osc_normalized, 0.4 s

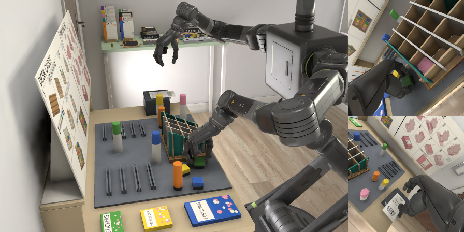R 453 -303 240, -1 0 -100, 96 26 0, 40, tips 15 19 124, 24 74 126, 6 74 125, -10 40 66, -22 39 60. L 432 155 33, 3 18 -98, -99 16 0, 27, tips 14 -26 124, 23 -69 125, 6 -69 125, -10 -40 59, -21 -40 54. Base. Camera 693 1106 676, -17 -88 -44, -98 19 -2

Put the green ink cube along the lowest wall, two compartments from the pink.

[0.000, 0.000, 0.000, 0.000, 0.000, 0.000, 0.15, 0.000, 0.000, 0.000, 0.000, 0.000, 0.000, 0.000, 0.000, 0.000, 0.000, 0.000, 0.000, 0.000, 0.000, 0.000, 0.001, 0.003, 0.113, 0.001, 0.001, -0.021, 0.73, 0.000, 0.000, 0.000, 0.000, 0.000, 0.000, 0.000, 0.000, 0.000, 0.001, -0.004, -0.007, -0.001, -0.004, -0.007, 0.000, 0.000, 0.000]
